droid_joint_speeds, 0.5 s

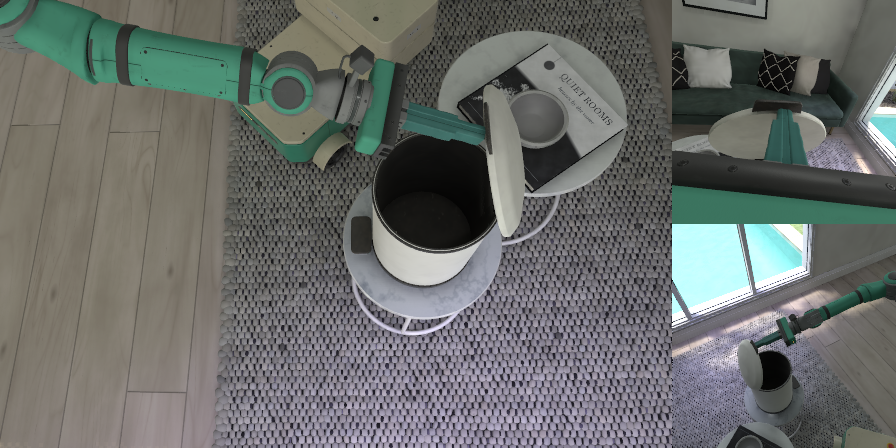R joints -19 82 -104 108 -142 6 -140, 96 709 1028, -55 79 -26, 82 57 0, 0. Camera 455 859 1740, -16 -26 -95, -72 69 -7

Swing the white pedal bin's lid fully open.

[-0.31, -0.04, 0.14, -0.20, 0.01, 0.13, 0.04, 1.00]
